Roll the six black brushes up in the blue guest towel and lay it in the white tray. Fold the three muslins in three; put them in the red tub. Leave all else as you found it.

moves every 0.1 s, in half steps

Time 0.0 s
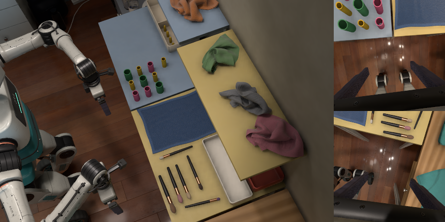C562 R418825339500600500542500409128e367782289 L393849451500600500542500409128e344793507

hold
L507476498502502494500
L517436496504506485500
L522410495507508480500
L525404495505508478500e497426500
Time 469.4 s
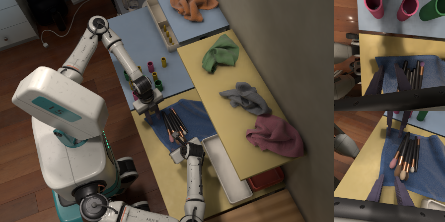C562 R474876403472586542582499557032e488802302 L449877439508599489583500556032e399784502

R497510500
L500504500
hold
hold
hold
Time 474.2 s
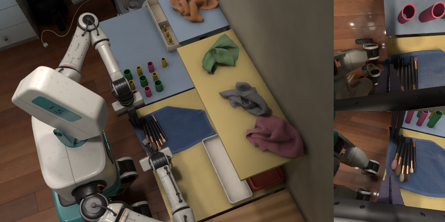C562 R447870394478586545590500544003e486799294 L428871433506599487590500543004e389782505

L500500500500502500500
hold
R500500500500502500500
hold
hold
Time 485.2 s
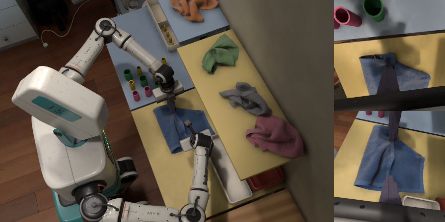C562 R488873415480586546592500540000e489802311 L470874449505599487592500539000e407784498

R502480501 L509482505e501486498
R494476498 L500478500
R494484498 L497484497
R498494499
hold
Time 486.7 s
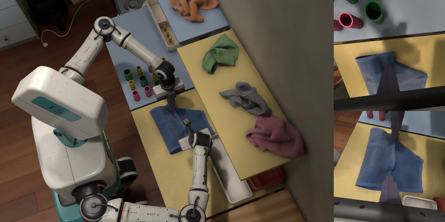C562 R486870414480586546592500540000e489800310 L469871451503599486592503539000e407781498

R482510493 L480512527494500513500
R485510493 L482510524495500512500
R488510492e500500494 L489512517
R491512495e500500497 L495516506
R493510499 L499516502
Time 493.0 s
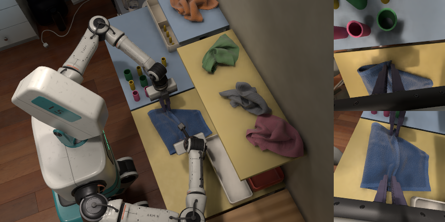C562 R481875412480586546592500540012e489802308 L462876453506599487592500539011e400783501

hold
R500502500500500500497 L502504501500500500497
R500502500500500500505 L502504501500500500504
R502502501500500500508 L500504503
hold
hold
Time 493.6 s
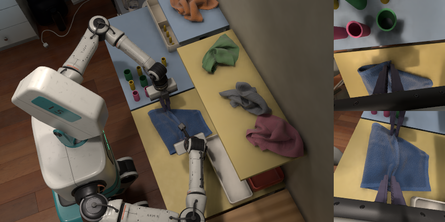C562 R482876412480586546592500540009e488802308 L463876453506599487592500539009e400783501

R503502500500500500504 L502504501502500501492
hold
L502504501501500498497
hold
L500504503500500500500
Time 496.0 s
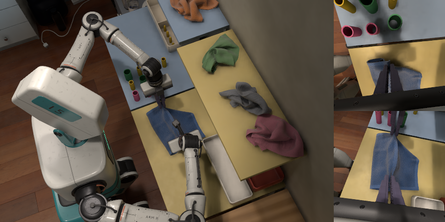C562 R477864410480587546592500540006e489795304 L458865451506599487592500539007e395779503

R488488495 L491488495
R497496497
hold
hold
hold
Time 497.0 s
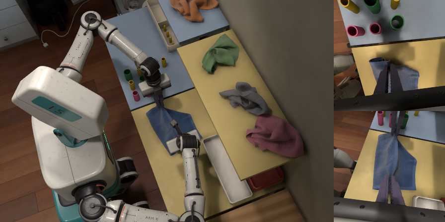C562 R475862409480587546592500540006e489794304 L456863451506599487592500539007e394778503

hold
hold
hold
hold
hold
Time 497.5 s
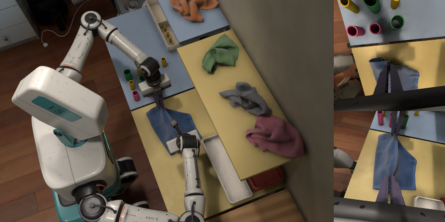C562 R475862409480587546592500540006e489794304 L456863451506599487592500539007e394778503

hold
hold
hold
hold
hold
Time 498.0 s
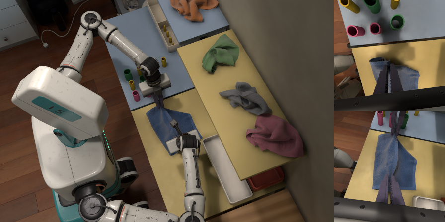C562 R475862409480587546592500540006e489794304 L456863451506599487592500539007e394778503

hold
hold
hold
hold
R510508503 L509508505
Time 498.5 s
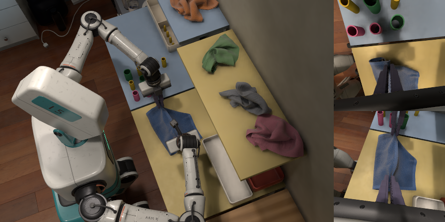C562 R475862409480587546592500540006e489794304 L456863451506599487592500539007e394778503

R521516510 L521518510
R524522512 L525522511
R523522509 L524522512
R521524510 L522522511
R522524511 L521524510
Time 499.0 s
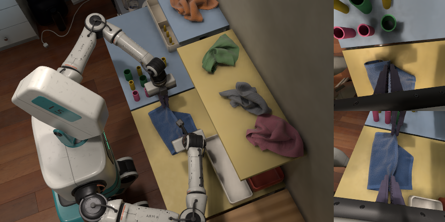C562 R480866412480587546592500540006e489798307 L462867453505599487592500539007e398780502

R521526510 L519526508
R519526508 L516526509
R516528506 L513528506
R515528504500500500510 L512530505500500500504
R510518503500500500505 L509520505
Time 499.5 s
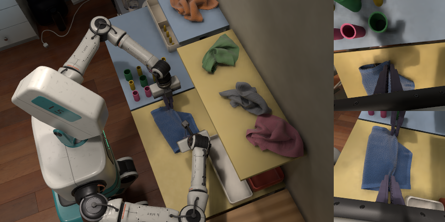C562 R485874414479586546591500540006e489802310 L466875455505599487592500539007e402784500

R506510502500500500510 L505510504501500498509
R506508502 L505508504
R504508501498500499505 L505508504500500500507
R506508500 L503506503
R503508500500500500505 L503506503502500501504
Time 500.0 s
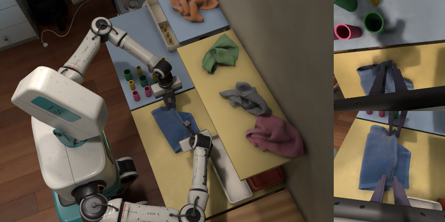C562 R487875415480586546591500540021e489803311 L468876456506599487592500539019e403784500

R504508501
R504508501497500500505 L502506501500500500504
R506508500 L503506503e505492497
R506508500498500499505e502494501 L502506504500500500505e504494498
R507508501 L505506504
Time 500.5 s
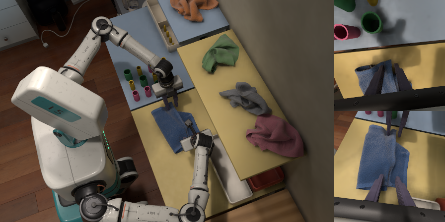C562 R488875415479586546592500540036e489803312 L469876456506599487592500539032e404783500

L502508504
hold
R503508500
hold
L500506503503498500500
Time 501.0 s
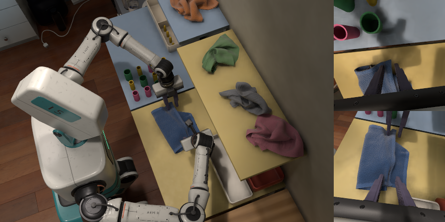C562 R488875416479586546591501540036e489802312 L469876456506599486592500539033e404784500

hold
hold
hold
R501490498 L499488502
R498470499 L497468500
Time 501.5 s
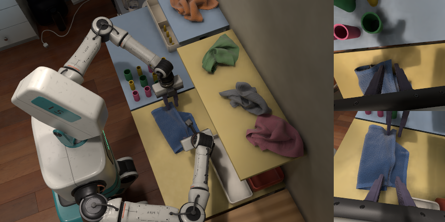C562 R488874415479586546591501540036e489802312 L469875456506599487592500540033e404783500

R489460501 L496460492
R480458504 L494460482
R474464509 L492468475
R470472511 L492474472
R479484506 L494486482
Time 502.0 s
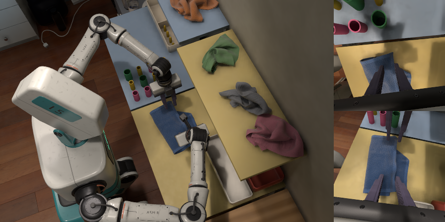C562 R484865417480587546592500540036e490797312 L468866452506599488592500540032e403779500

R493494502 L498496493
hold
hold
R515502504501500498491 L523502488494500495495
R529504509504500495500 L545504475488500490500
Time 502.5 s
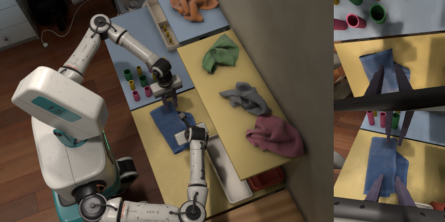C562 R484863418481587546592499540036e490797312 L471865449508598485592498540031e404779499

R536510513502498494500e501498508 L553508472486500486500
R535514511502498494500 L552510473486498486500
R535516511 L551516477488498490500
R533524510500500500500 L548520480490498497500
R529532509498500506500 L543528484492500504500
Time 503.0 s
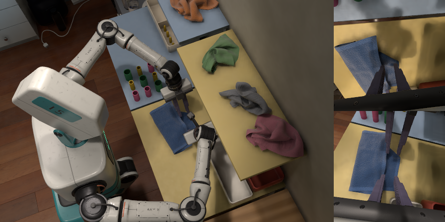C562 R493868421482586547591497541027e490799316 L484869443516595474591496541027e409785497

R522538508496500507500 L537532490495500506500e539514476
R515530504498500506500 L522526495496500505500
R506518502 L507516498499500502500
R500512500 L500510500
R500512500 L499510502
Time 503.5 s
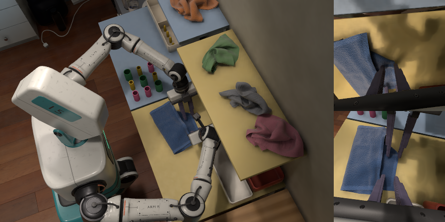C562 R496875422478586546591501542027e489803320 L488875442513595472591500541027e415788493

R501514498 L499512502
R500514500 L500512500
hold
hold
hold
R500504500498500499494 L500502500500500500494
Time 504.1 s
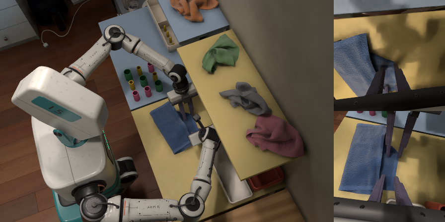C562 R496876422479586546591500541027e488804320 L488876442513595472591500541027e416789493

hold
hold
hold
hold
hold
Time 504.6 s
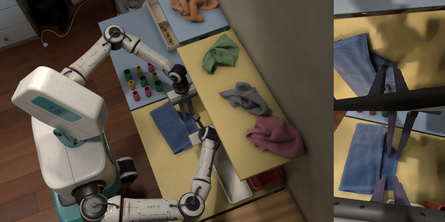C562 R496876422479587546591500541021e489804321 L488876442513595472591500541022e416789493

R501504498500500500496 L500502500500500500496
L502502501
hold
hold
R501504498500500500495 L500502500500500500495
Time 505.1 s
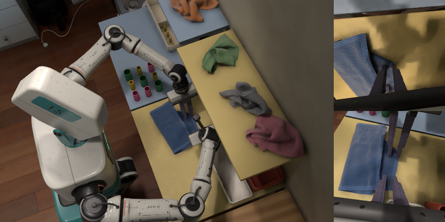C562 R496876422479586546591500542013e488804321 L488876442513595472591500541013e416789493

hold
R503504500 L502502501
R503504500498500499496 L502502501500500500496
hold
hold
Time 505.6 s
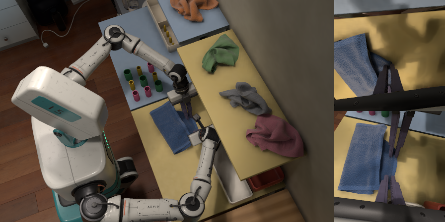C562 R496876422479586546591500542008e488804321 L488876442513595472591500541009e416789493

R501504498499500502497 L502502501500500500497
hold
R502504501500500500503
hold
R501504498500500500495
R501504498 L502504501500500500490
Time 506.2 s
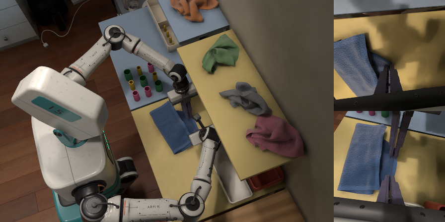C562 R496876422479586546591500542005e488804321 L488876442513595472591500541006e416789493

hold
L502502501
hold
hold
hold
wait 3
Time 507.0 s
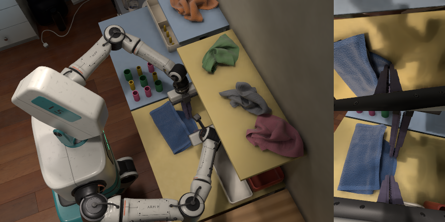C562 R496876422479586546591500542003e488804321 L488876442513595472591500541005e416789493

hold
hold
hold
hold
hold
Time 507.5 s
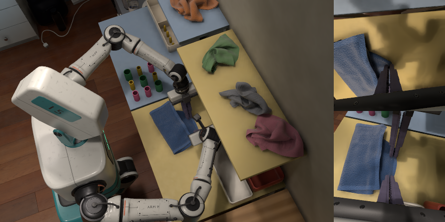C562 R496876422479586546591500542003e488804321 L488876442513595472591500541005e416789493

hold
hold
R512490505503500490500 L512490505506500490500
R522476508508500478500 L522476508511500478500
R522466508511500475500 L523466509512500473500
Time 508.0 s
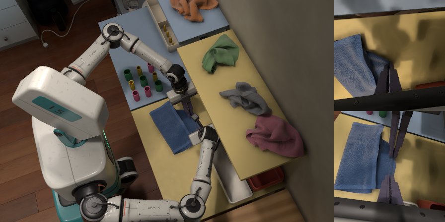C562 R499874423485586549591492541003e489803319 L491874443520595476591491541005e414787494

R518462507511500475500 L522464508511500475500
R518462507511500475500e505468478 L518464507509500477500
R513462506511500478500e504472480 L513462506509498477500
R505460504510500482500 L506460502508498481500
R497462500506500487500 L498460499506500487500
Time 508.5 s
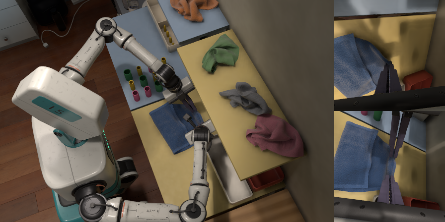C562 R502862425504582557586468539003e490796313 L494863444541590485586467539004e409781497

R493464496503500490500 L494462498505500491500
R491468495505500491500 L491468495504500493500
R493482496 L493480496
R496494499
hold
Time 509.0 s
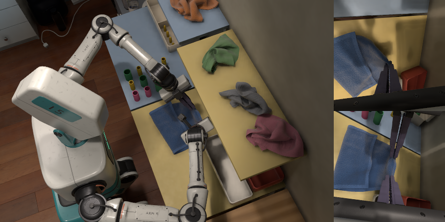C562 R500857424508580559585463538003e490793310 L493857444545588487585463538004e406779498

hold
L500500500501500498500
hold
hold
hold
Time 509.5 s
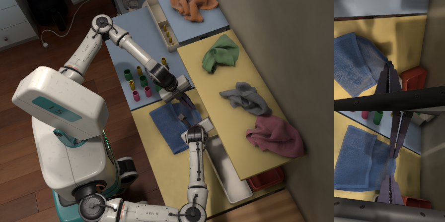C562 R501857424508580559585463538003e490793310 L493857444545588487584462538004e406779498

R490492497 L488492495499500502500
R478482492499500502500 L477482491
R473476488497500503500 L473476488499500502500e485480505
R473476488 L475476489499500504500
R473478488497498503500 L473478488498500506500
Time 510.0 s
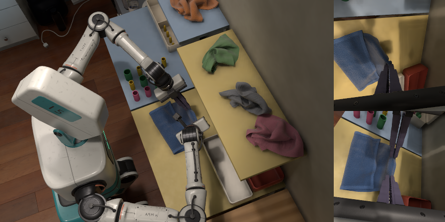C562 R495852421507581558585465539003e490790308 L487852441543589486585465538004e403776499

R474478491498498506500 L473478488498500506500
R474478491498500506500 L472478489498500506500
R475480489498500506500 L472478489498500506500
R475480489496500507500 L473476488498500506500
R477478491496500507500e500482497 L473476488496500507500e496494499
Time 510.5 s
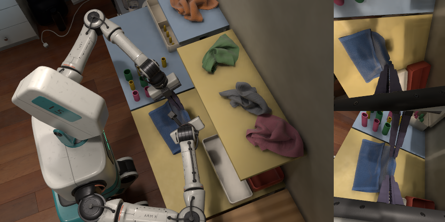C562 R488846419502583556587471540003e490787306 L479846438538591484587471539004e400773500

R475480489496500507500e500480497 L471478488496500507500e492490501
R475480489496500507500 L471478488496500507500e489484501
R475478489495500509500 L472478489495500509500
R475478489497500510500 L473478488495500509500
R472478489497498510500 L473476488497500510500
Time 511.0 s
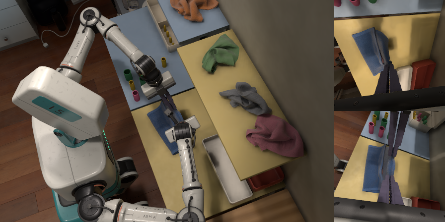C562 R481840416495585553589480540003e489783305 L472839435531593480589479540004e397770500

R475480489495498509500 L473478488497500510500
R484488494 L482486493
hold
hold
hold
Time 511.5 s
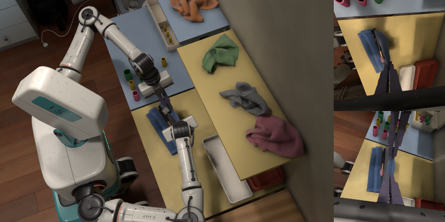C562 R478838414492585552589483541003e489782305 L469837433528594479590482541004e396769500

hold
hold
hold
hold
hold
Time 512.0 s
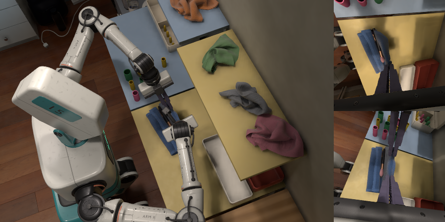C562 R478838414493585552589483541003e489782305 L469837434528594479590482541004e396769500

hold
hold
hold
hold
hold
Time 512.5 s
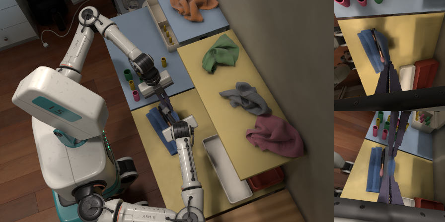C562 R478838414493585552589483541003e489782305 L469837434528594479590482541004e396769500

hold
hold
hold
hold
hold
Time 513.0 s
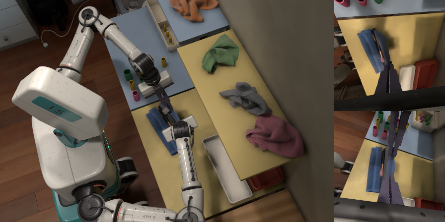C562 R478838414493585552589483541003e489782305 L469837434528594479590482541004e396769500

R516510506503502497500 L518512507503500497500
R531520513504502493500 L535522514504500493500
R537528515504500493500 L541528517502500491500
R537528515504500493500 L540528518502500491500
R537526515505500491500 L538528517505500491500
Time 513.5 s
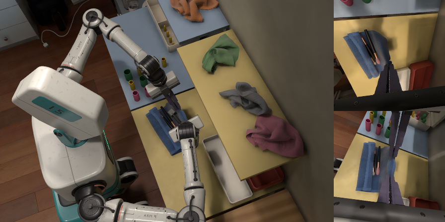C562 R486844418498584554588476540003e490785306 L478843437534592481588475540004e399772500

R534528516503500490500 L538530517505500491500
R534528516503500490500e502508510 L538530517503500490500
R537528515505500491500e501510508 L537530515503500490500e515510495
R537528515505500491500 L537530515505500491500
R534532516504500493500 L537532515504500493500
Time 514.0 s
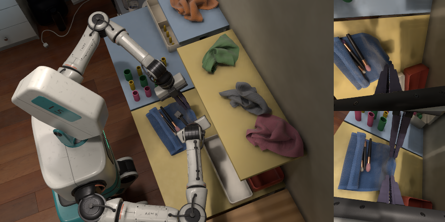C562 R495851422504582557586468540003e490789309 L487851441540590485586468539004e403775499

R534532516502500494500 L534534516502500494500
R532532514 L531534516
R531534513500500500500 L531534513
R528536513500502503500 L531536513499500502500
R527536512499502504500 L528538513497500503500
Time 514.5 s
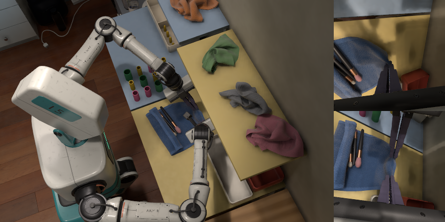C562 R504862426504582558586468539003e490795313 L497862446541590485586467538004e409780497

R527538512497500503500 L527538512499500504500
R527540512496500507500 L525538511496500507500
R525540511495500512500 L522540511494498513500
R522542508491500516500 L519542511491498516500
R518540507491500516500 L518538507491500516500
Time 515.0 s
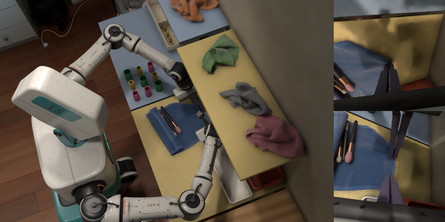C562 R511873429495585553589480541003e489802323 L503873449531593480589479540004e416787493

R507526504495500512500 L510524503497500510500
R502508501
hold
hold
hold
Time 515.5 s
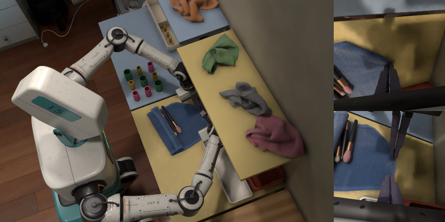C562 R511875430492585552590483541003e488804326 L504875449528594479590482541004e419789491

R500500500500500500519 L500500500499500502518
hold
hold
L500500500
hold
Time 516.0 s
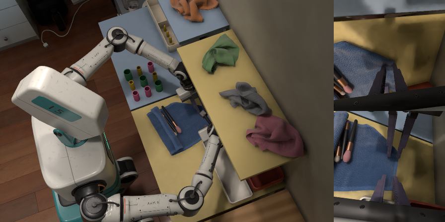C562 R511875430492585552590483541021e488804326 L504875449528594479590483541021e419789490

hold
hold
hold
R493476499504500493500e507478480 L493476502504500493500
R484452497506500487500 L482454503506500487500
R470448493 L466452500e464460524
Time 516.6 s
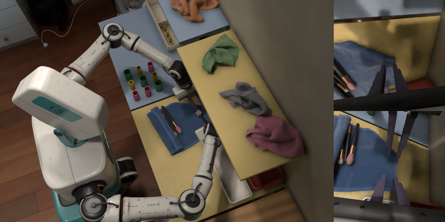C562 R509868429497584554588477540022e489800322 L501868449533592481588476540022e415786493

R458460488500500500500 L453464494500500500500e468466520
R450470484497500503500 L447472492e463482521
R446474483499500504500 L442478490499500504500e466486518
R443480483496500507500 L440484491499500507500
R443486483495500509500 L437492491501500514500
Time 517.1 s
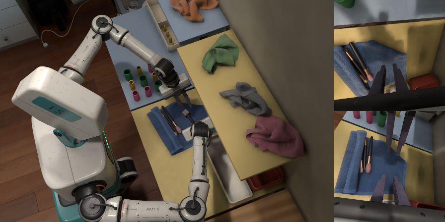C562 R495861425495585553589481540022e490794315 L486862447530594481589480540022e405780499

R442490485495500512500 L436494492504500517500
R442494485494498516500 L433498493506498521500
R444494486493498518500e500494500 L433498493506498521500
R445498487493500515500e500494503 L439500495506498521500
R465500494e500498503 L462500499504500514500
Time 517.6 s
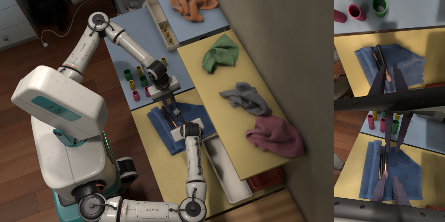C562 R480859421484586548591494541022e490793314 L469861445513598487591493541022e403776499

Re500502503
hold
L500500500
R500498500 L497500503500498500478
R501500498499500502500 L486502520500496503500
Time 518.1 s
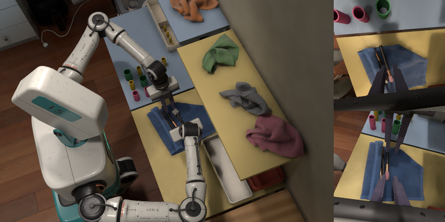C562 R480859421484586548591494541022e490793314 L468861445512598487591494541022e402776500

L472504539499494504500
L465508547500492506500
L465512547500490506500
L465516544500490506500
L464522543502492507500
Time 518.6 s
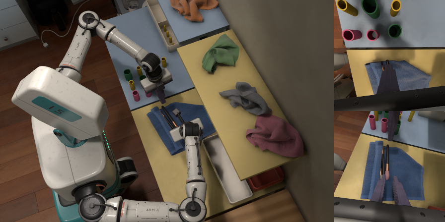C562 R480859421483586547591495541022e490793314 L458865458508599487587499549000e391779504

L468530538502494504500
L473538529e474510506
L482546519
L492548509
L501534498
